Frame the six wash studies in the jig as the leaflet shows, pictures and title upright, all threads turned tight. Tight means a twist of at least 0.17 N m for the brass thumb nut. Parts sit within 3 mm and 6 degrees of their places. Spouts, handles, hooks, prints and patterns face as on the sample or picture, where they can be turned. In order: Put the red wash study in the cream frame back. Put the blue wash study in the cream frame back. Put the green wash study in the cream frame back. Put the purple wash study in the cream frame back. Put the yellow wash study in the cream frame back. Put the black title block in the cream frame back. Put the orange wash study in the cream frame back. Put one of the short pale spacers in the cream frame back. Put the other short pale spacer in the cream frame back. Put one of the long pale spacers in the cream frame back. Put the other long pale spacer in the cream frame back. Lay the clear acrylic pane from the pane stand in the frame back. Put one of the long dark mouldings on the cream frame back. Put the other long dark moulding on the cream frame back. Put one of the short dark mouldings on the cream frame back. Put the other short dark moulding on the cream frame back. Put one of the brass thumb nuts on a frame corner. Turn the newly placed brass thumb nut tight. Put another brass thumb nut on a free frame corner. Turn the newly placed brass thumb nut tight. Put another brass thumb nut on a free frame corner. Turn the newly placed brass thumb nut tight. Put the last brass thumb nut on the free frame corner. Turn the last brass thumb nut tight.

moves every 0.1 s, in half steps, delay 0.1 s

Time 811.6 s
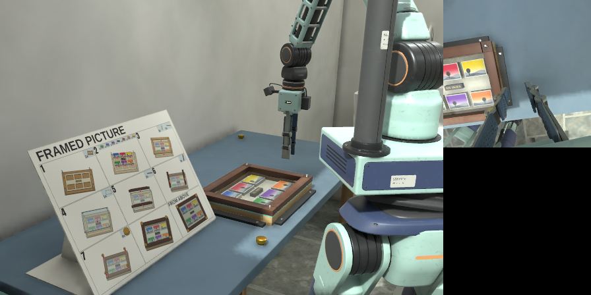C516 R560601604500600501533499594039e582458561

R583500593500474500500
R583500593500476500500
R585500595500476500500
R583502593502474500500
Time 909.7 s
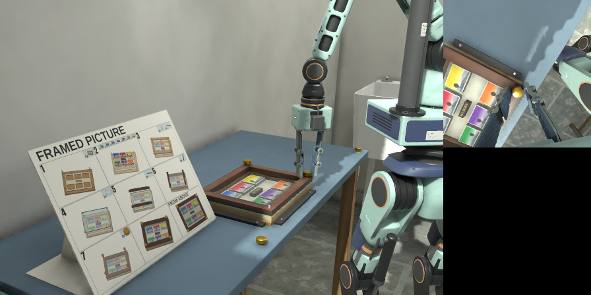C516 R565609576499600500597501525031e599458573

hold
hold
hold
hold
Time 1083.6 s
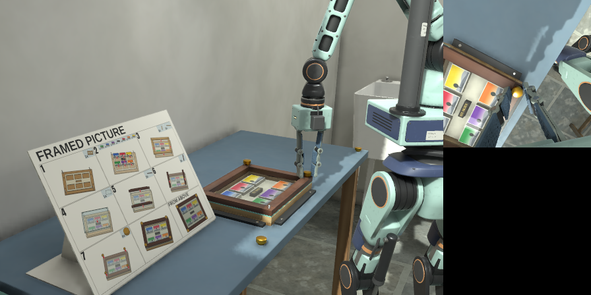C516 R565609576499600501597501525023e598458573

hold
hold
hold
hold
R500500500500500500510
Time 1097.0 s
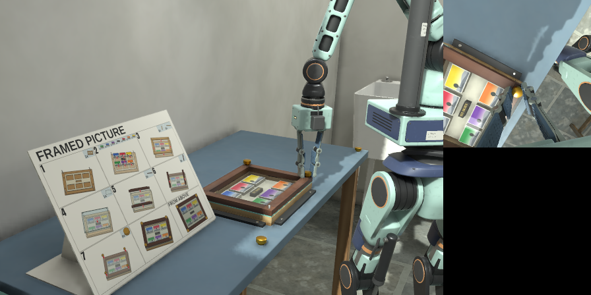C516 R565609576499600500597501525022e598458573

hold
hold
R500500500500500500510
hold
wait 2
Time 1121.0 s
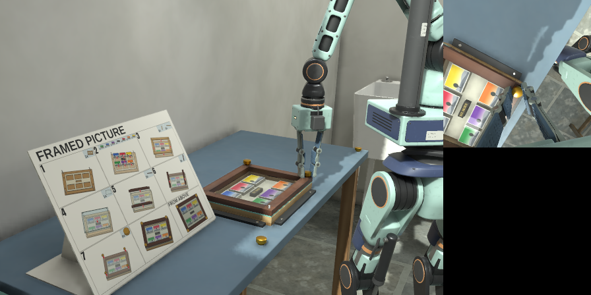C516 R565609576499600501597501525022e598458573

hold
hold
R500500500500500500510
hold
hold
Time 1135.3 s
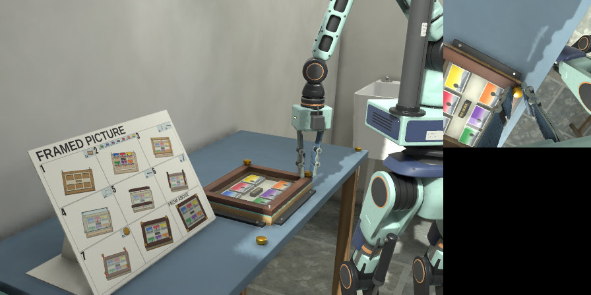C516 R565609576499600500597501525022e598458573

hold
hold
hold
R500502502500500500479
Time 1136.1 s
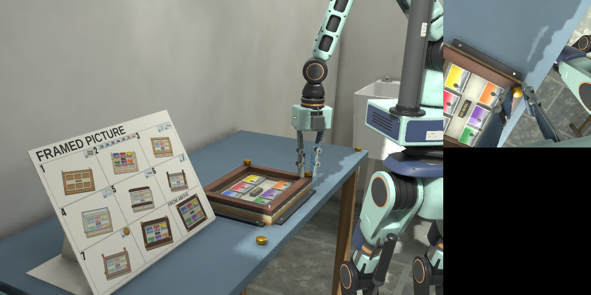C516 R565609576499600500597501525022e598458573

hold
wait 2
R500500500500500500510
hold
hold
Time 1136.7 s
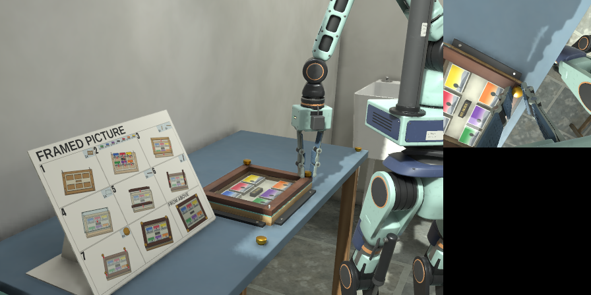C516 R565609576499600500597501525029e599458573

R500502500
R500502500500500500479
hold
hold
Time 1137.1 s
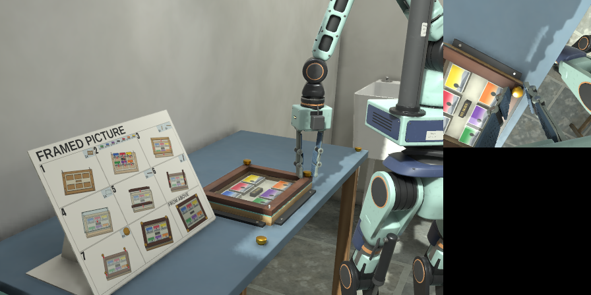C516 R565609576499600500597501525030e598458573

hold
hold
hold
hold
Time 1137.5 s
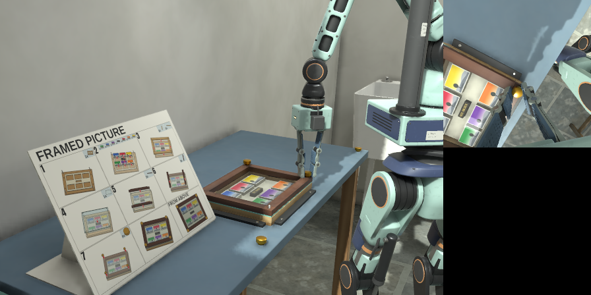C516 R565609576499600500597501525022e598458573

hold
R500500500500500500510
hold
hold
hold
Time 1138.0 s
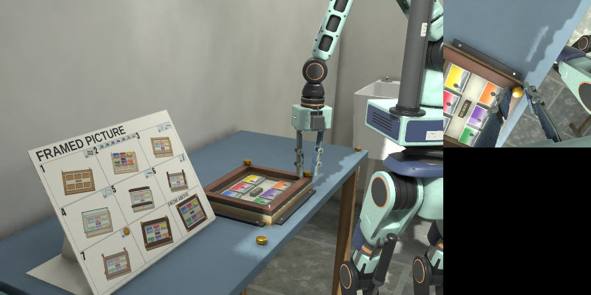C516 R565609576499600500597501525032e598458573

R500502500500500500479
hold
hold
hold
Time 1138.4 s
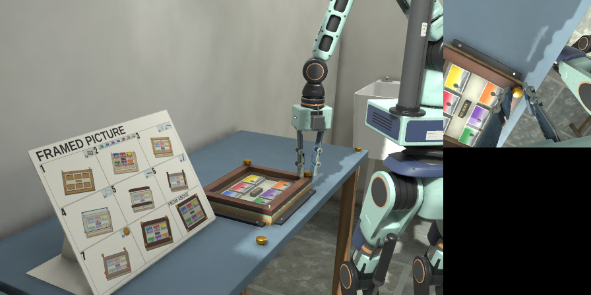C516 R565609576499600500597501525023e598458573

hold
hold
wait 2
R498500500500500500510
hold
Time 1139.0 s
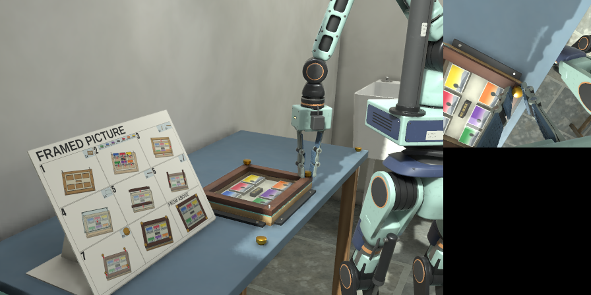C516 R565609576499600500597501525022e598458573

hold
hold
R502502500500500500480
hold
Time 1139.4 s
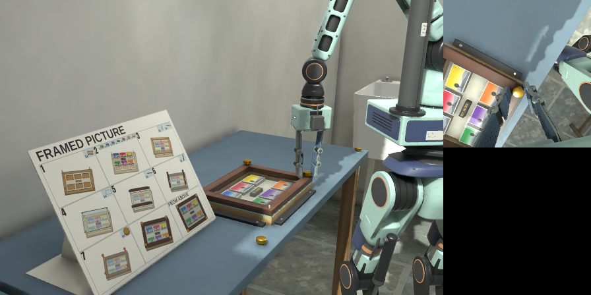C516 R564609576499600500597501525032e598458573

hold
hold
hold
hold
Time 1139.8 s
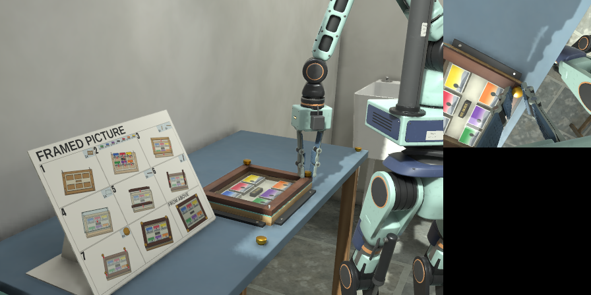C516 R565609576499600500597501525022e598458573

hold
hold
R500500500500500500510
hold
hold
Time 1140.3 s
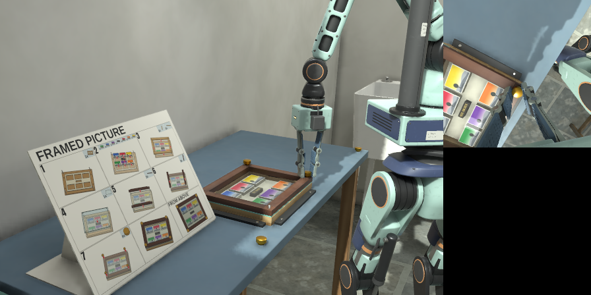C516 R565609576499600500597501525029e599458573

hold
R500502500500500500479
hold
hold
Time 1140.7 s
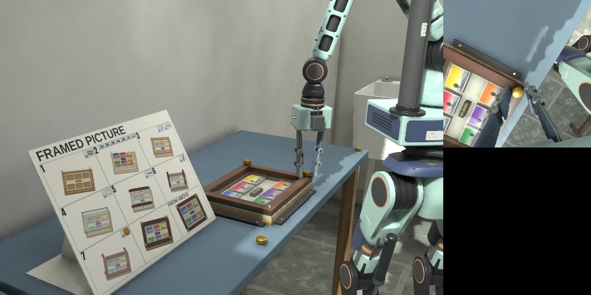C516 R565609576499600500597501525026e598458573

hold
hold
hold
hold
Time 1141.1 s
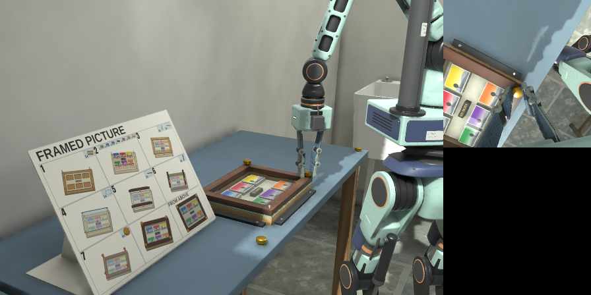C516 R565609576499600501597501525022e598458573

hold
R500500498500500500510
hold
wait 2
R498502500500500500479
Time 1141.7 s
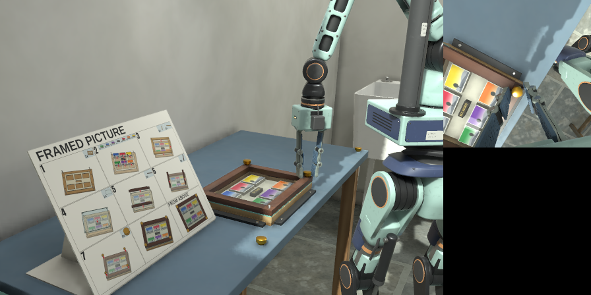C516 R565609576499600501597501525032e599458573

hold
hold
hold
hold
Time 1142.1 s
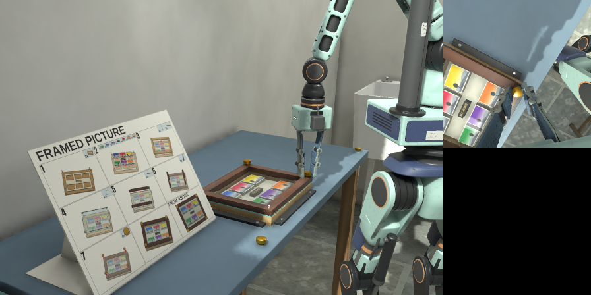C516 R565609576499600501597500525023e598458572

hold
hold
hold
R500500500500500500510
hold
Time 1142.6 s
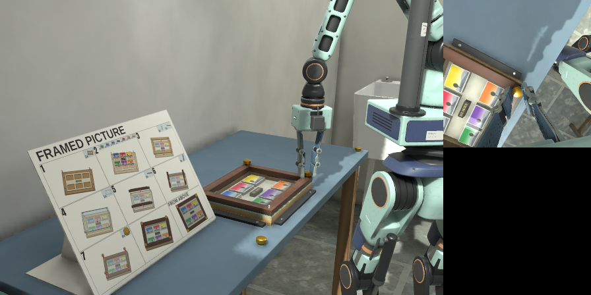C516 R565609576499600501597500525023e598458572

hold
hold
R500502500500500500479
hold
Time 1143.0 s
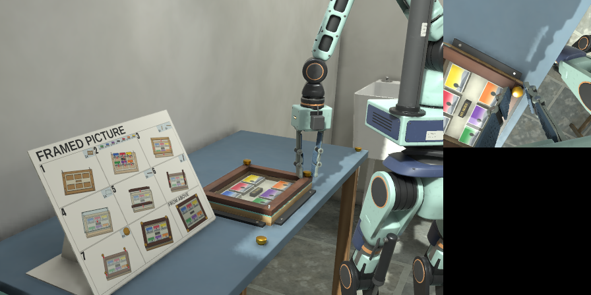C516 R565609576499600501597501525030e598458573

hold
hold
hold
hold
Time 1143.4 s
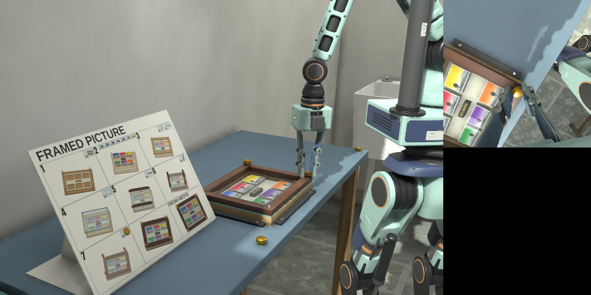C516 R565609576499600501597501525022e598458573

hold
hold
R500500500500500500510
hold
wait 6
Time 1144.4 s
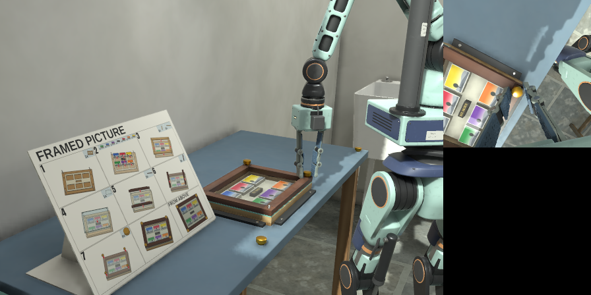C516 R565609576499600501597501525032e599458573

R500502500500500500479
hold
hold
hold
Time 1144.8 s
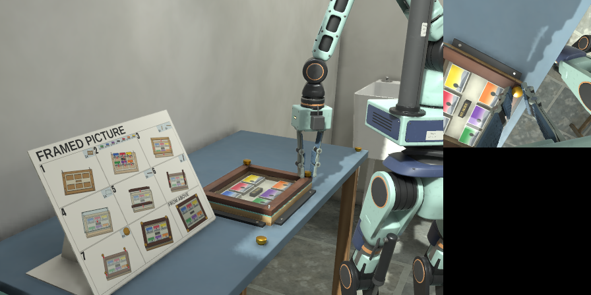C516 R565609576499600501597501525023e598458573

hold
hold
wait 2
R500500500500500500510
hold
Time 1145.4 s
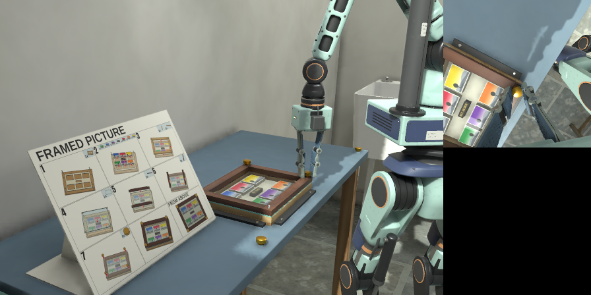C516 R565609576499600501597501525023e598458573

hold
hold
R500502500500500500480
hold
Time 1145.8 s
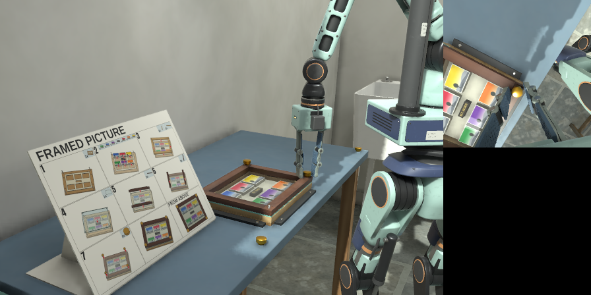C516 R565609576499600500597501525032e599458573

hold
hold
hold
hold
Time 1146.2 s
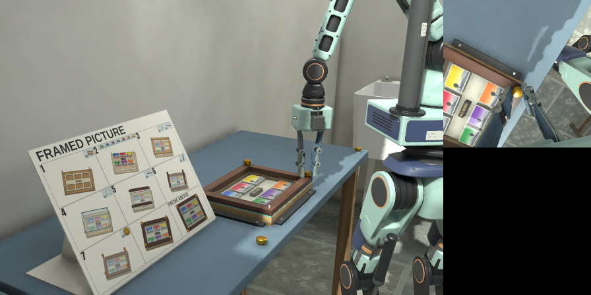C516 R565609576499600500597501525022e598458573

hold
hold
R500500500500500500510
hold
hold
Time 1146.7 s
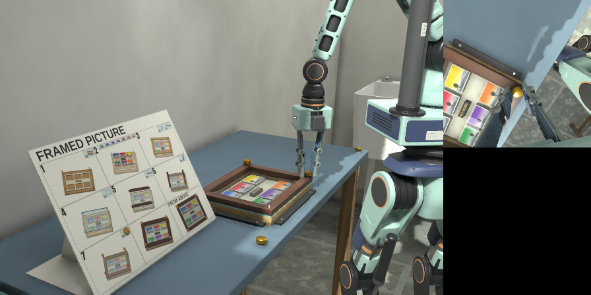C516 R565609576499600500597501525032e599458573

hold
R500502500500500500479
hold
hold
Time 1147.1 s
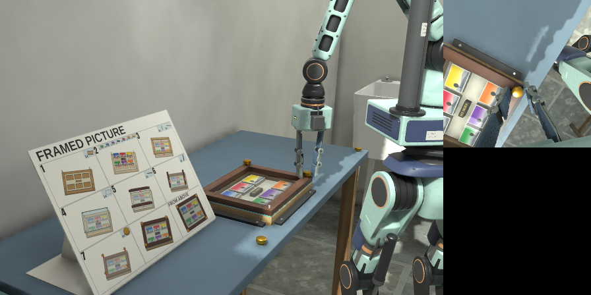C516 R565609576499600500597501525027e599458573

hold
hold
hold
hold
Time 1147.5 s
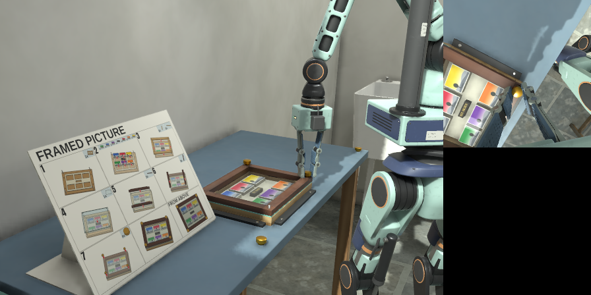C516 R565609576499600500597501525022e598458573

hold
R500500500500500500510
hold
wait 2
R500502500500500500479
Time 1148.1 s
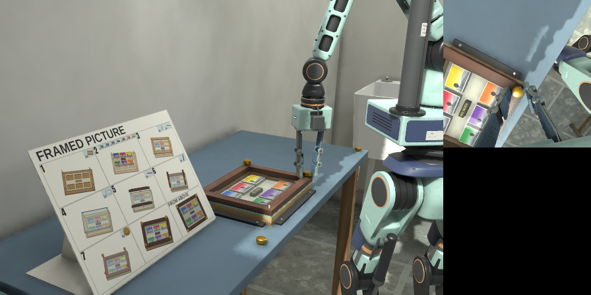C516 R565609576499600500597501525032e599458573

hold
hold
hold
hold
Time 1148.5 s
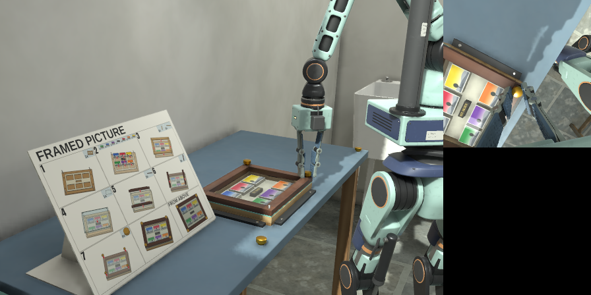C516 R565609576499600500597501525022e598458573

hold
hold
hold
R500500500500500500510
hold
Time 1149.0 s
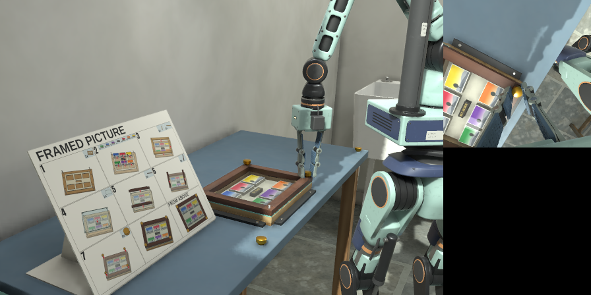C516 R565609576499600500597501525025e598458573

hold
hold
R500502500500500500480
hold
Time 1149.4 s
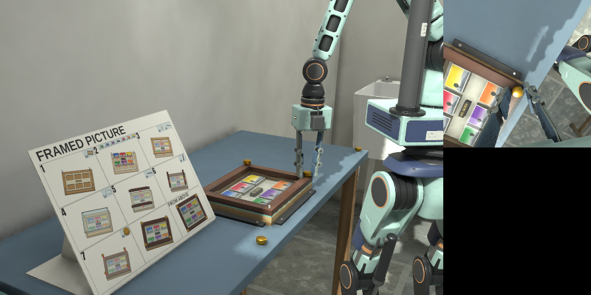C516 R565609576499600500597501525032e598458573

hold
hold
hold
hold
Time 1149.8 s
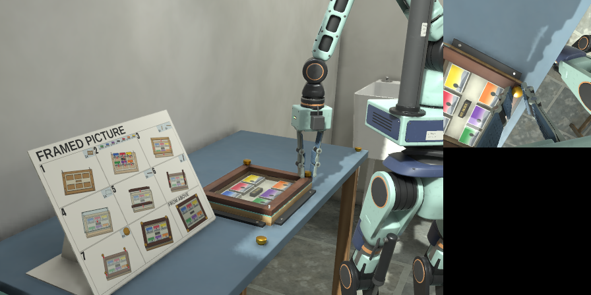C516 R565609576499600500597501525022e598458573

hold
hold
R500500500500500500510
hold
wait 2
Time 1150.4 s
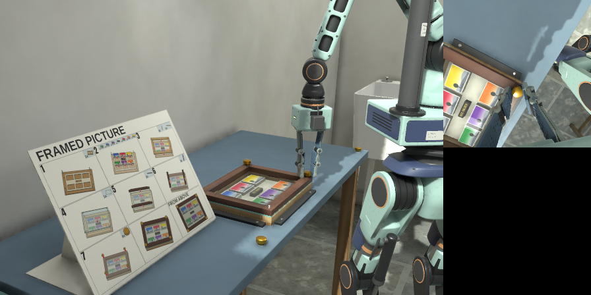C516 R565609576499600501597501525033e599458573

R500502500500500500479
hold
hold
hold
